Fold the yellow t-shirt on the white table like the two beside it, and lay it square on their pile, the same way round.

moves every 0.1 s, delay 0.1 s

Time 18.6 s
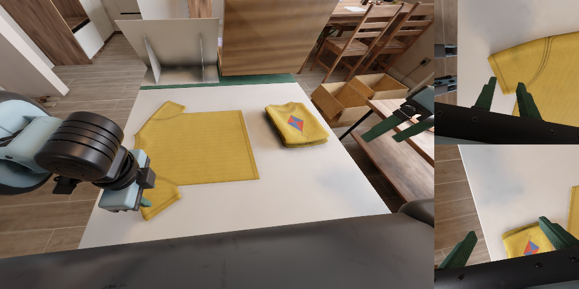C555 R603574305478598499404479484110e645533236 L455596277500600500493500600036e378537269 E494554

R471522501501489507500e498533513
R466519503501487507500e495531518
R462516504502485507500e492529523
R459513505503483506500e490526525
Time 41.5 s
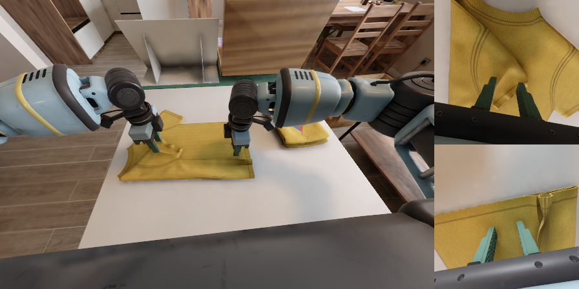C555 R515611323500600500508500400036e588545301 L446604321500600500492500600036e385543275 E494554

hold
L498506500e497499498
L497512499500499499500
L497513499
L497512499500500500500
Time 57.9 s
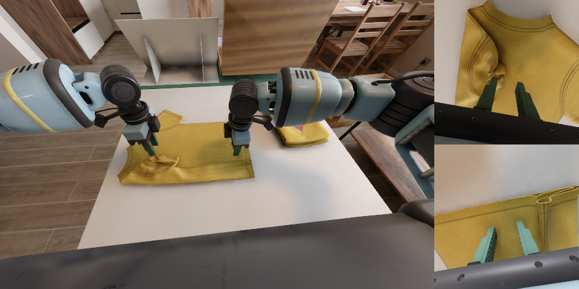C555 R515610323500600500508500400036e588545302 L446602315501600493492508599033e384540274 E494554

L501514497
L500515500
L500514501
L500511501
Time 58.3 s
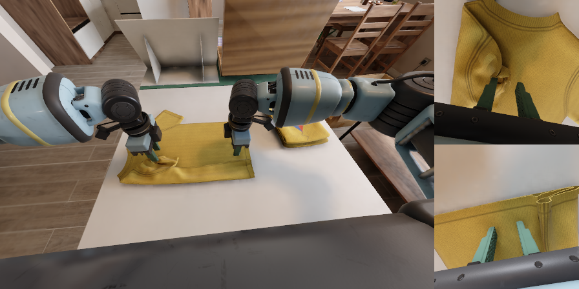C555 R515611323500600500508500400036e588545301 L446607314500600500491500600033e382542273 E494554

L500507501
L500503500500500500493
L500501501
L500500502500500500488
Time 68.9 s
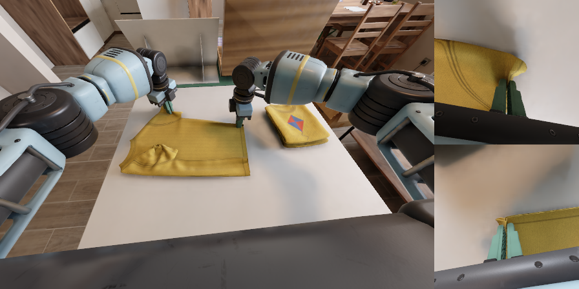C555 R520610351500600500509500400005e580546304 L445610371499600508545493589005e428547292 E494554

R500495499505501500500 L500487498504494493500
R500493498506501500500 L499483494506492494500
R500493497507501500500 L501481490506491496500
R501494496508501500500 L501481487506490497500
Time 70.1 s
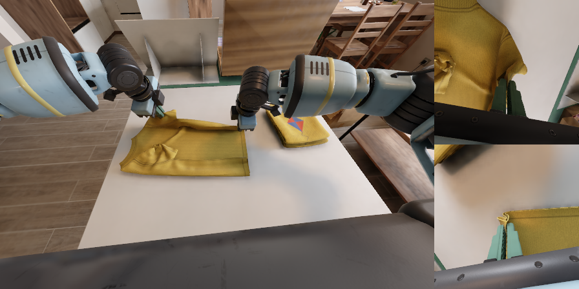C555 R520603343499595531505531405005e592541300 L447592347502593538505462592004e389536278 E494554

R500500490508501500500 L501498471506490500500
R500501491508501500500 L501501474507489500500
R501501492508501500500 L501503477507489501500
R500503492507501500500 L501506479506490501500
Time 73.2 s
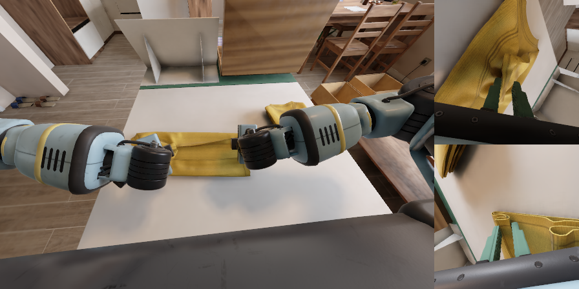C555 R520606329500574567500567426020e594545299 L449602315469572562467430564020e392544280 E494554

R500498486490500500500 L507498487489501495500
R500498486489500500500 L507498486488501494500
R500496486488501500500 L507497486487502493500e494494495
R500493487486501500506 L507495487486504493506
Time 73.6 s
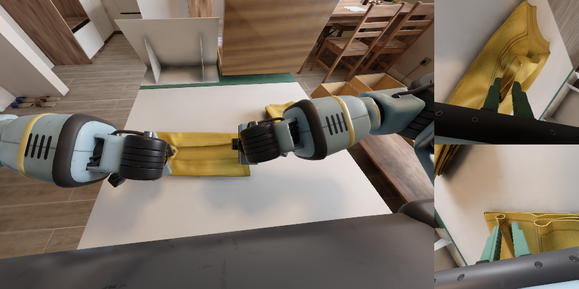C555 R520605323500583556500556417020e595543299 L452601310475583550463444574020e390543279 E494554

R500488487485500500500 L506490488486506494500
R500483487485500500507 L504485490487508495507
R500478489484500500500 L503479494487510496500
R500476490484500500508 L501476498487511496508
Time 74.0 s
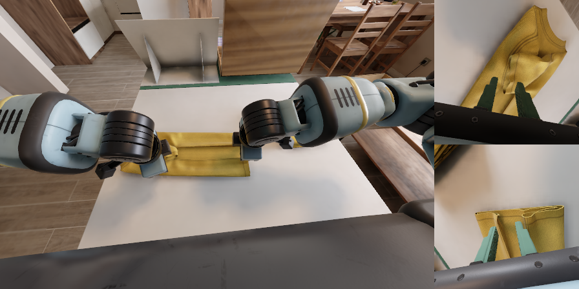C555 R520600318500593536500536407032e597540298 L455598304487593533466464587032e386540276 E494554

R500476492486500500500 L499476502487511496500
R500478493488500500500e500486499 L496478507487511497500
R500482494491500500500 L494483511488512498500
R500486496493500500500 L494487513489512498500
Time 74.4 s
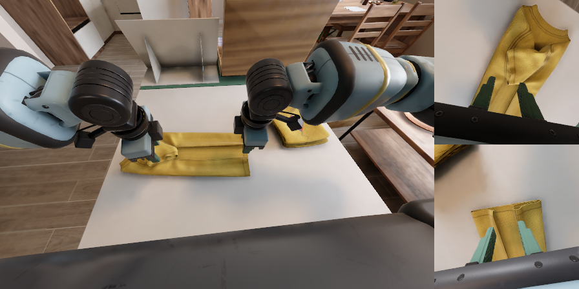C555 R520590314500599515500515401040e597534298 L454587305496599515480485597040e383536273 E494554

R500492498 L496494508493508499500
R500497500498500500500 L499498503
hold
hold
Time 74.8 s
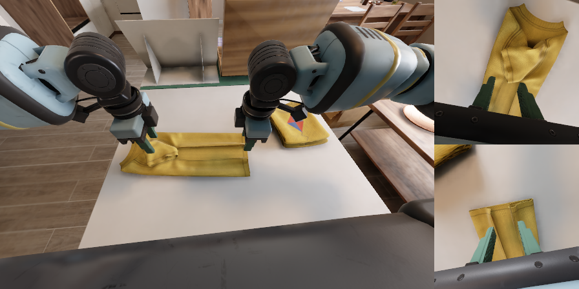C555 R520586313500600508500508400040e597533298 L452584309500600504492495600040e384535273 E494554

R501501497501504500500 L505500507500504500500
R502502495502508501500 L510500513500509500500
R503502494502510502500 L513501516500510500500
R503502494502511502500 L514501516500511500497
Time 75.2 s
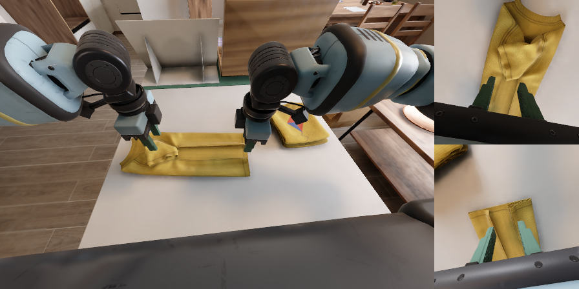C555 R520587311499600510494509401040e597533298 L455584312500600505499495600040e386535276 E494554

R502502494503512502500 L514501517500512501500e518496512
R502503493503513502497 L515501517499513501500
R503503493502513502500 L516501517499514500500
R503503493502513502500 L517502516500514500500
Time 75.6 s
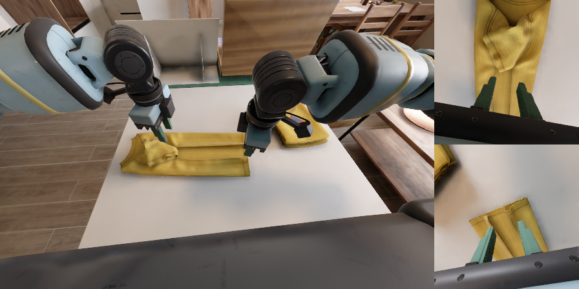C555 R521588309498599514476513404038e599533297 L461584319500600503517497598037e394534281 E494554

R502503494503514503500 L519502516500514500500
R502504494503514503500 L520503516500515500497
R503504495503515502500e503498499 L520504515499516500500
R503504495503515502500 L521504514499516500500
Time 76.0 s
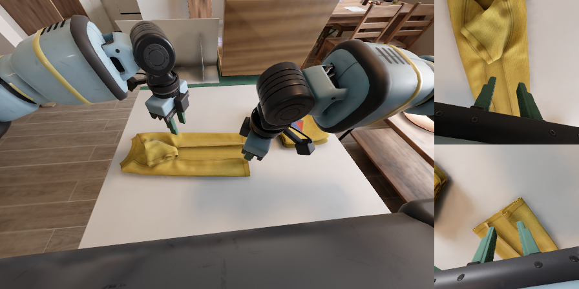C555 R522589306498598518458515411037e601534296 L468585325500600502536498593037e403536286 E494554

R501504497503515503497 L522503513500516500500
R501504497502516503500 L523503512500516501500
R501504499502516503500 L523504510500517501500
R500505500502515503500 L524505508500517500500
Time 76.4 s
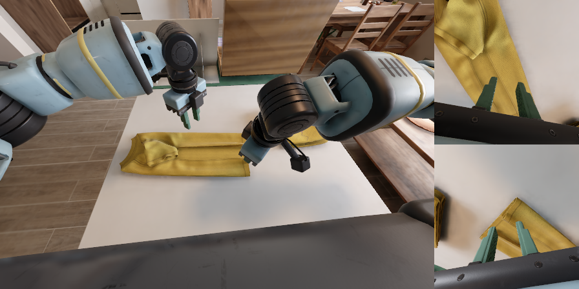C555 R523591304499597523435517426034e601535296 L479587332500600501560500580034e415537290 E494554

R499505500502515504500 L524505507500516499500
R499505499502515504500 L524506506500517500500e524501504
R498505499502515504500 L525507505501517500500e525501504
R497506499501515504500e496502502 L525507504501516500500e523502502
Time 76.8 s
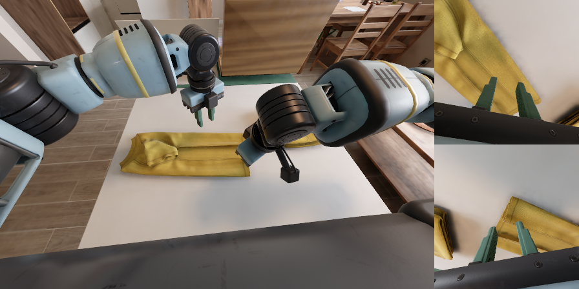C555 R523593304499596526418514444034e601537296 L489589335500600500579500561034e426538292 E494554

R497506500501515504500 L524507503500516500500e524501501
R497506500501514504500 L524508501500516500500e524504501
R497506499501513504500 L524509499500515500500e522506500
R497505498501513503500 L523508499500514500500
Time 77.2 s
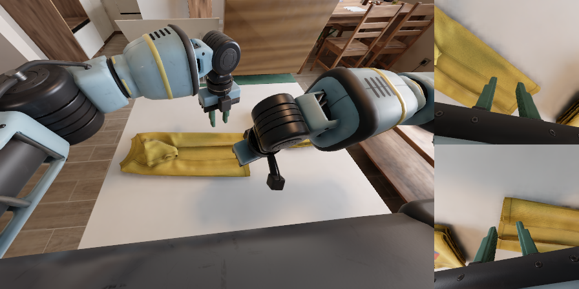C555 R522595304499596528407510464034e599538297 L500592337500600500592500539034e437539293 E494554

R496505499501513503500 L522508499501513500500
R495505499501512503500 L521509497501513500500
R496505499501511503500 L520508496500513500500
R497505499502510503500 L519508496500512500500
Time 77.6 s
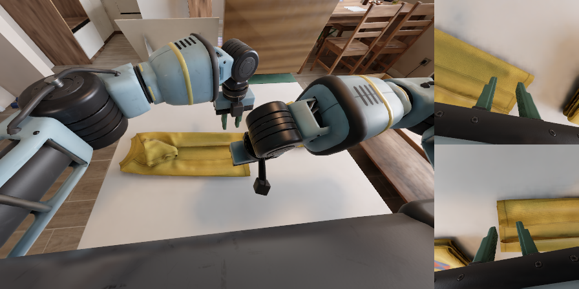C555 R520597303500596529402506481034e596541298 L509595336499600501598500522034e447541293 E494554

R497505499501510503500 L518508496500511499500
R497504499501509503500 L516507496500509499500
R498502500 L510504498500505500500
R499501499500501500500 L503501499
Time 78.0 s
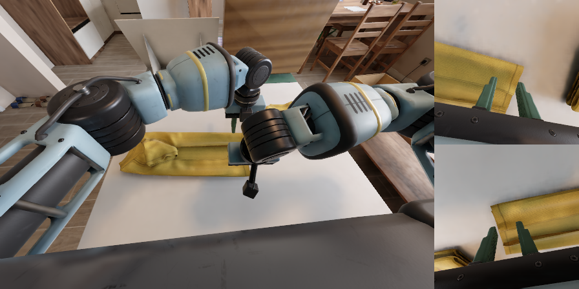C555 R519599303500595531400501499034e595544299 L518599334500600500600500502034e454543291 E494554

hold
R500500500
hold
R501503501 L500504500
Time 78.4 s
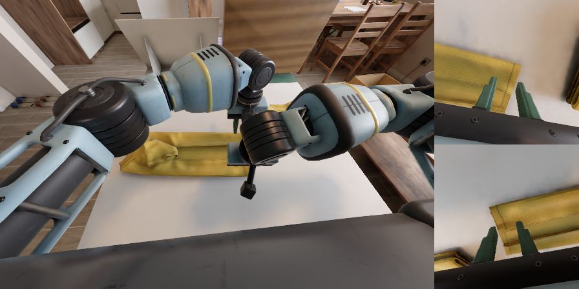C555 R519600303500595532400501500034e594544299 L519599334500600500600500501034e455543291 E494554

R500507501 L500508500500501500500
R500509501 L500511500
R500510501 L500512499
R501511501 L500513499
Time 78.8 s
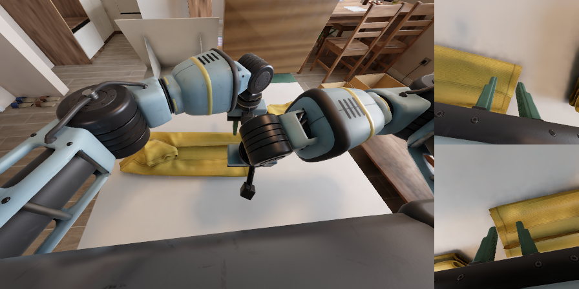C555 R519602303501595531400501500034e594545299 L519602334500600500600500500034e455545291 E494554

R501511501499500501500e501503499 L500513499e500504499
R500509501 L500511499
R500507501 L500509500
hold
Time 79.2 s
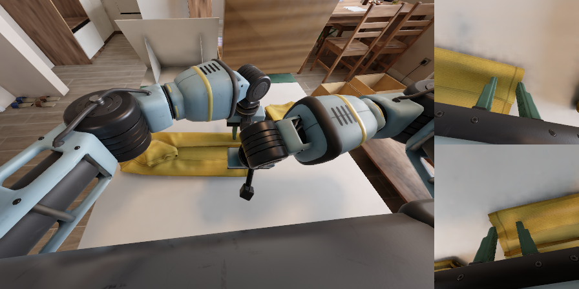C555 R519607304500595531400500500034e595547299 L519608333500600500600500500034e455547291 E494554

R500501500
hold
L500500500
hold
R500501500 L500502500
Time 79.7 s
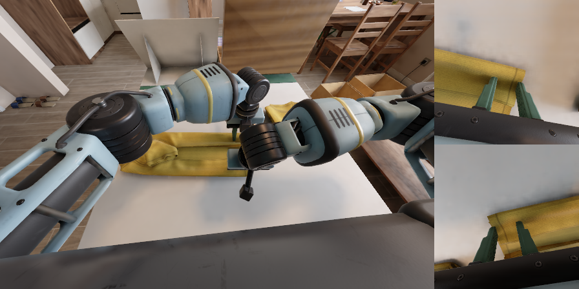C555 R519608304500595531400500500034e595548299 L519609333500600500600500500034e455548291 E494554

R500502501 L501503499
R500503501501501499500 L501504499
R500503501 L500504500
R499502501500500500500 L500503500
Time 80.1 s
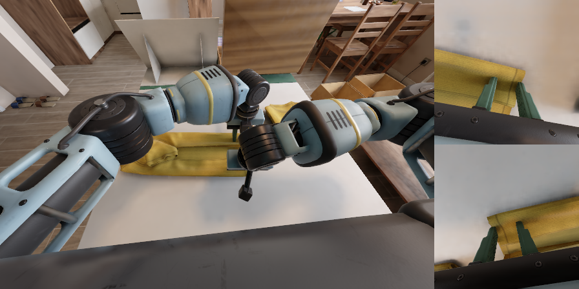C555 R519609304500595531400500500034e594549299 L519611333500600500600500500034e455549291 E494554

R500502501 L500503500
R500503501 L500503500
R500503501 L500503500
hold
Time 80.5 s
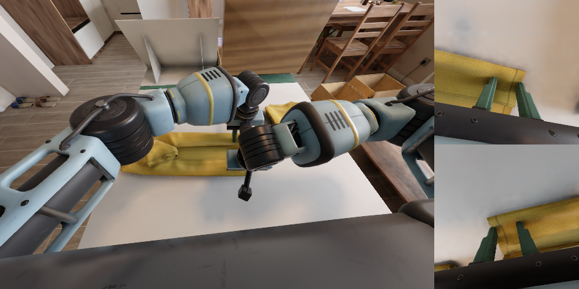C555 R519610304500595531400500500034e594549299 L519611333500600500600500500034e455549291 E494554

L500503500
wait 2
R500503501500500500493 L500503500500500500492
hold
L499503500
hold
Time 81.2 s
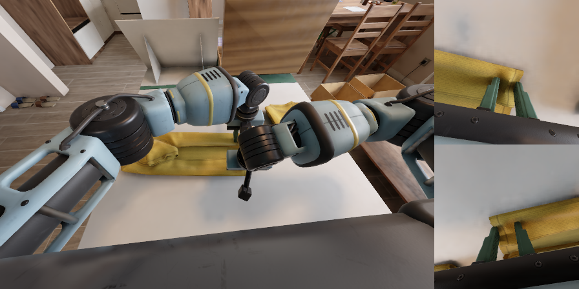C555 R519610305500595531400500500028e594549299 L519611333500600501600500500027e455549291 E494554

R500502500500500500496 L499503500499500500497
R500503500
hold
hold
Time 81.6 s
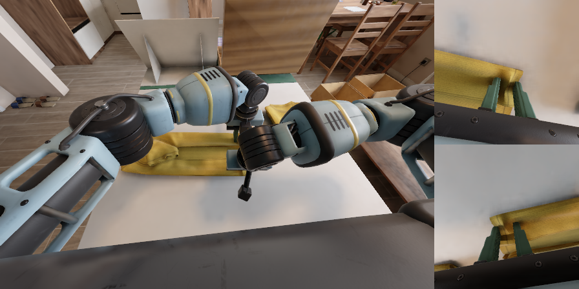C555 R519610304500595532400500500024e594549299 L519611333500600500600500500024e455549291 E494554

R500503500499500500494 L499504501500500500493
R499503500
L499503500
hold
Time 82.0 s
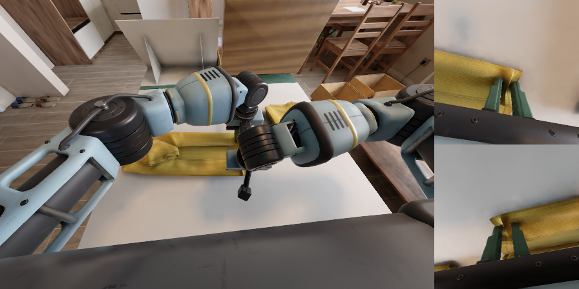C555 R518610305500595531400500500019e594549299 L519611333500600500600500500018e455550291 E494554

R500503500500500500495 L500503500500500500495
hold
L500503500
hold
R499503501499500500495 L500503500500500500496
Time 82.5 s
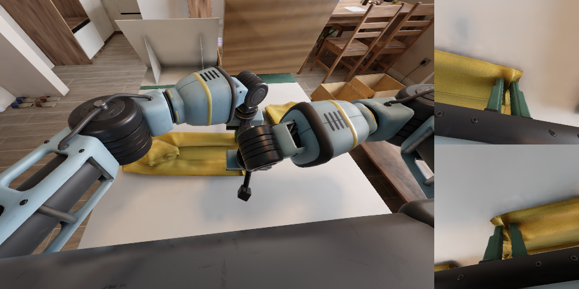C555 R518610304500595531400500500014e594549299 L519611333500600500600500500014e455550291 E494554

hold
R500503500500500500500
L500503500
R500503500500500500497 L499504500499500500497
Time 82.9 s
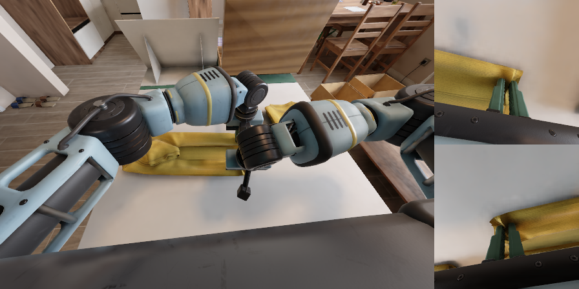C555 R518610305500595531400500500009e594549299 L519611333500600501600500500010e455550291 E494554

L499503500499500500497
R500503500500500500505
hold
R500504500499500500495
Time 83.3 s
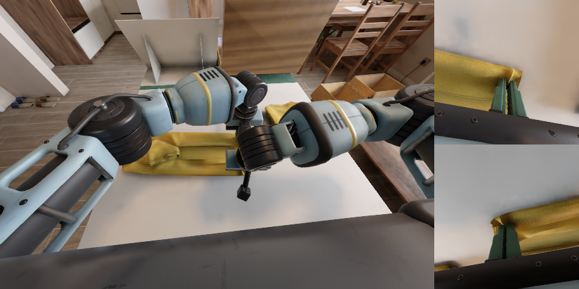C555 R518610305500595532400500500005e594549299 L518611333500600500600500500006e454550291 E494554

R500503500
R500503500 L499504500
hold
hold
L499503500
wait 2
